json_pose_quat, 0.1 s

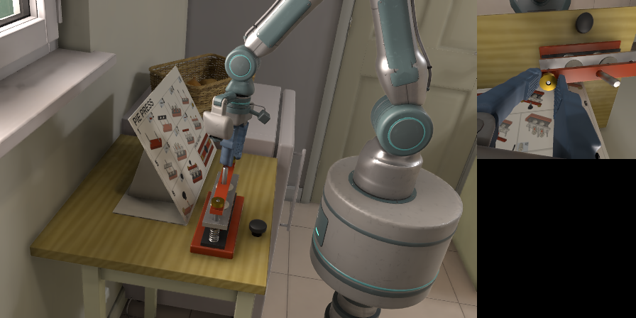R 432 37 146, 3 8 -100, 35 93 9, 28. Base. Camera 348 1070 710, 5 -88 -47, -99 -11 11
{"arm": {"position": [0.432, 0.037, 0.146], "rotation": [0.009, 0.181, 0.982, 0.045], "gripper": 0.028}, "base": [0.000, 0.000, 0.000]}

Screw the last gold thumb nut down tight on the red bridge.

{"arm": {"position": [0.439, 0.033, 0.145], "rotation": [0.025, 0.425, 0.904, 0.044], "gripper": 0.019}}
